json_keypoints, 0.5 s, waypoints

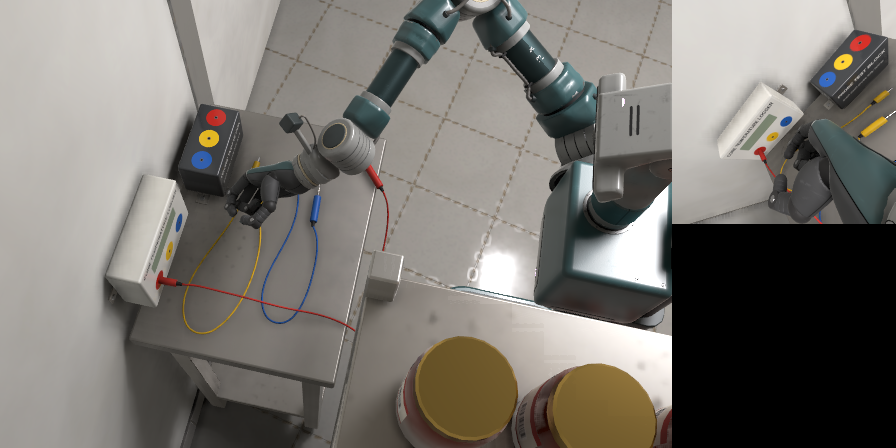R 620 107 189, 37 88 -29, 71 -47 -53, 12, tips 18 28 107, 18 65 108, 7 44 74, -10 40 66, -21 39 59. Base. Camera 392 529 1211, 6 -41 -91, -98 -22 3
{"arm": {"points": [575.8, 0.8, 223.5, 608.4, 114.4, 197.3, 631.0, 99.5, 180.4], "thumb": [17.7, 27.7, 106.7], "index": [17.8, 65.4, 107.5], "middle": [6.6, 43.8, 73.6], "ring": [-9.9, 39.9, 66.0], "little": [-21.2, 39.5, 59.2]}, "base": [0.0, 0.0, 0.000]}

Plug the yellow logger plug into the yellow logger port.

{"arm": {"points": [595.0, -8.7, 242.5, 607.9, 62.2, 145.3, 638.2, 52.6, 147.4], "thumb": [17.6, 27.5, 106.7], "index": [17.8, 65.1, 107.1], "middle": [6.6, 43.8, 73.8], "little": [-20.9, 39.5, 59.2]}, "base": [0.1, -0.1, 0.000]}
